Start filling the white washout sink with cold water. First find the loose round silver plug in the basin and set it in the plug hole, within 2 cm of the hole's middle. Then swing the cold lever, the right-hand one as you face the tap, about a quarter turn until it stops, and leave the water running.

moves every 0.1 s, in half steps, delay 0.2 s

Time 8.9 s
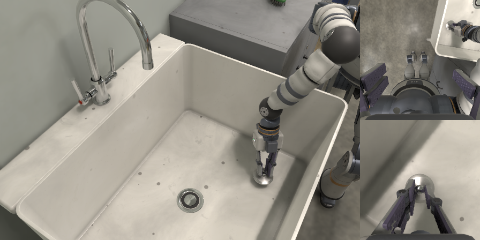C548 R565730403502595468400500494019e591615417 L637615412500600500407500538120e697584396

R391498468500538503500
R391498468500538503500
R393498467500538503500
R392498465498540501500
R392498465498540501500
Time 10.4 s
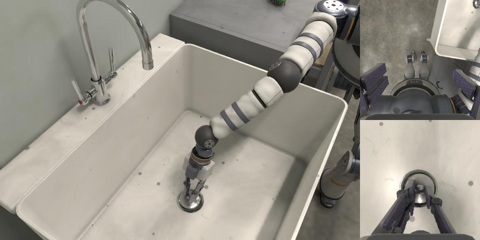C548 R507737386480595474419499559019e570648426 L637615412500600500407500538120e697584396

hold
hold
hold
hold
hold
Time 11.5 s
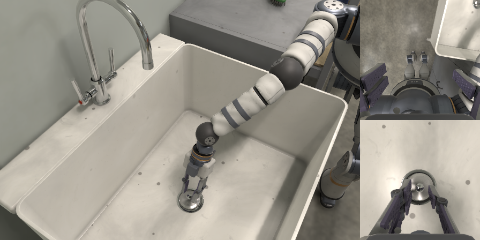C548 R507731387480594473419499559034e572641424 L637615412500600500407500538120e697584396

R477396526492506509500
R471394528492506509500
R469394529492506509500
R469394532490508510500e506426521
R469394532490508510500e512432521
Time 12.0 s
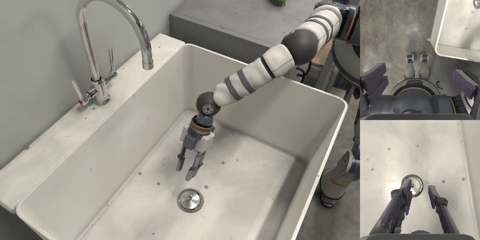C548 R502705393472590467422498563034e574618426 L637615412500600500407500538120e697584396

R469394535490508510500e511434527
R468398540489508511500e507436532
R466402547487508513500
R465404553488508514500
R466412560488510514500
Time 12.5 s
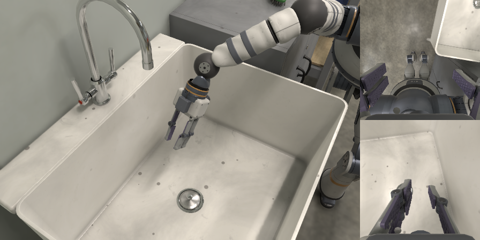C548 R494678403460583460427498568034e576600433 L637615412500600500407500538120e697584396

R465416566487510513500e507456538
R464420571487510513500e509474521
R464424574487510515500e508488507
R465428578485510517500e503496500
R464432581485510517500e496504498
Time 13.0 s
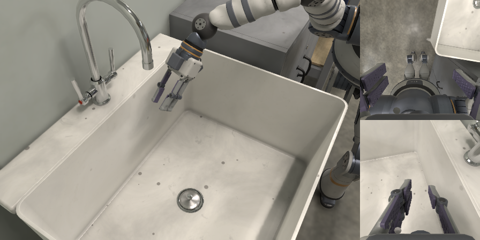C548 R485657421447572455433497575034e578591442 L637615411500600500407500538120e697584396

R463434585485510517500e487512500
R463436585485510517500e478518502
R456436583485510517500e467526503
R445440573485510517500e456532509
R432460546489508511500e449534522
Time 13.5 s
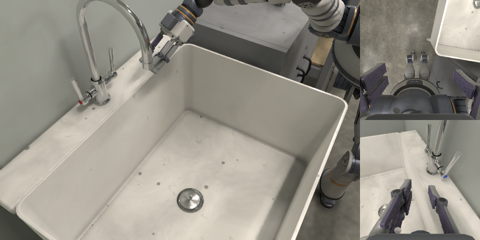C548 R475639442434558452440499580034e574593442 L637615412500600500407500538120e697584396

R421478519492506509500e446532532
R429494500
R450502491498502504500
R474506490
R489502493
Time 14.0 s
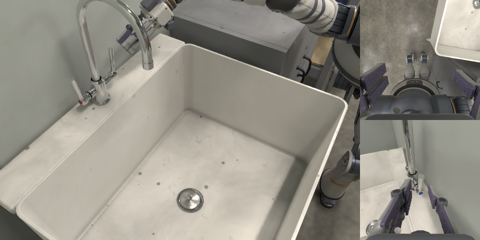C548 R459634448429551451444500583034e562600449 L637615412500600500407500538120e697584396

hold
hold
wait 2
R499502498
hold
hold
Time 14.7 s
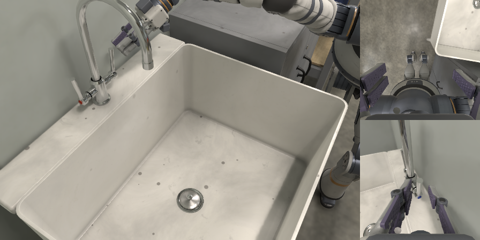C548 R458634447428550451444500583034e561601449 L637615412500600500407500538120e697584396

hold
R497506492
R490512487
R481518482
R474520480500500500490
R472520481
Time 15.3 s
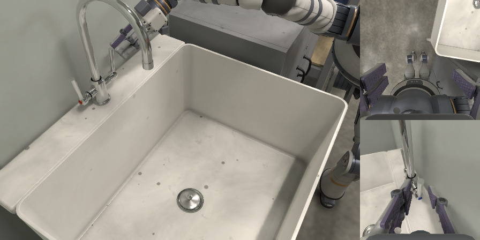C548 R456636445428550451444500583034e560603449 L637615412500600500407500538120e697584396

R476516483
R485512487504498505500
R496508488509494508500
R507504489516490510500
R514504489520486512500
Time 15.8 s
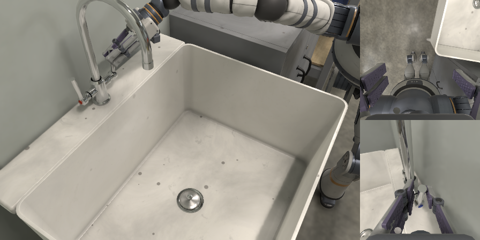C548 R451640441428550452442496582024e557608450 L637615412500600500407500538120e697584396

R519504485522482516500e512506476
R522506483526480517500
R521508481526480517500
R521508481528480516500
R520510480529478518500
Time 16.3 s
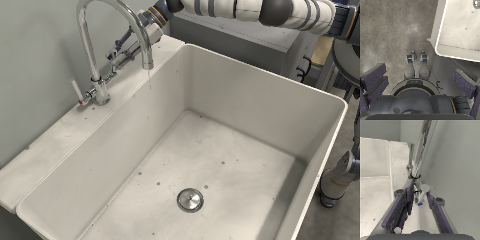C548 R454641439427549452435472570026e560608445 L637615412500600500407500538120e697584396

R517512479529478518500
R517514479528478516500
R516516482528480516500
R516518482529478518500
R515518483528478519500
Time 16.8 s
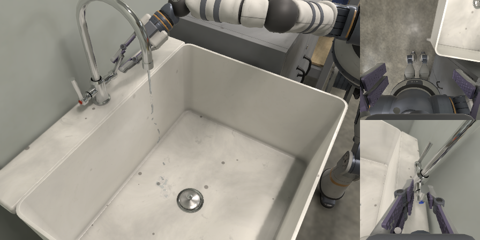C548 R458644436428550452431447549025e563610440 L637615412500600500407500538120e697584396

R513520485528480516500
R512522483528480516500
R512524483528478516500e505528481
R512526483527478515500
R512528486528478513500
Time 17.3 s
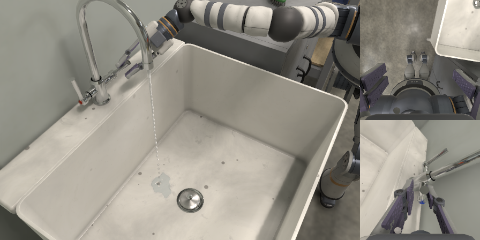C548 R461647435427548452437426523026e565614435 L637615412500600500407500538120e697584396

R510528487528478513500
R507530489528480516500
R507532492528480516500
R505534493527480515500
R503532495527480515500
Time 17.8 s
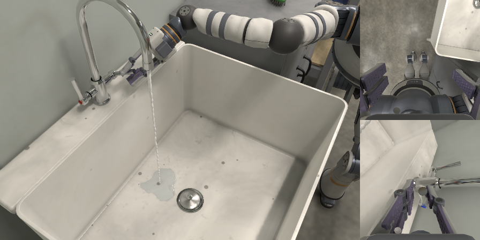C548 R463652433427549452448415493026e566621431 L637615412500600500407500538120e697584396

R502532499525484513500
R500530500520486510500
R498526501512492506500
R497524502
R497522502
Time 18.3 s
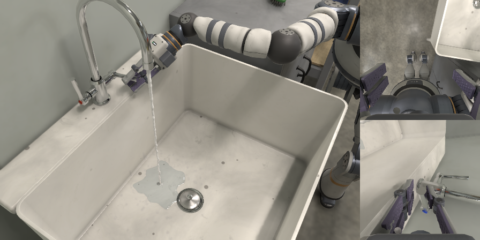C548 R464657432428549451461413471026e566627430 L637615412500600500407500538120e697584396

R497524502
R497524502502500496507
hold
hold
hold
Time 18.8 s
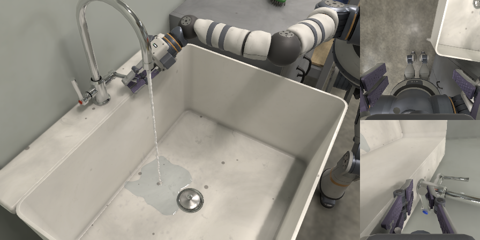C548 R464657432427547451462412471028e566627430 L637615412500600500407500538120e697584396

hold
hold
R505508506498504491510
R514494512494506489520
R530466522490508490500
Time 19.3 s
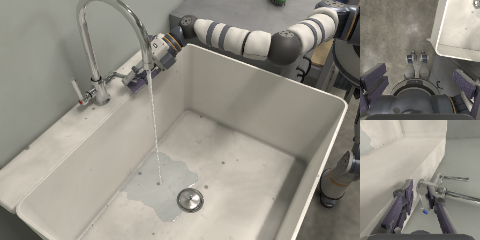C548 R464659432428549451460413471039e566627430 L637615411500600500407500538120e697584396

R546452530487508490511e521462491
R556448530487508490500
R559450527487508490515
R560448522488508491500
R556448517490506490511
